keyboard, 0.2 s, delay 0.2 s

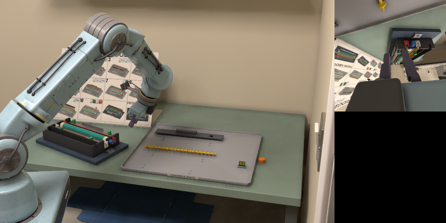R -124 641 1520, -43 88 17, -33 2 -94, 24. Base. Camera 1529, -1 37 93, 100 2 0

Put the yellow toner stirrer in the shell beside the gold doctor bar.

> d29 f13 s5 k3 q1 l9
